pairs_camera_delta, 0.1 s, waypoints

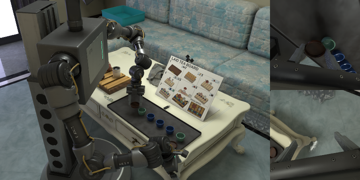R 203 374 1186, 49 71 51, -8 62 -78, 110. L 1 86 1655, -4 93 37, 98 10 -15, 58. Base. Camera 1505, 0 -84 -54

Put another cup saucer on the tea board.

R: position x=+0 y=+0 z=+0 rotation rx=+0.0 ry=+0.1 rz=+0.3 | L: position x=-33 y=-29 z=+41 rotation rx=-0.1 ry=-0.2 rz=+0.1 grip=-3 | base forward=+0 left=+0 turn_left=+0.0
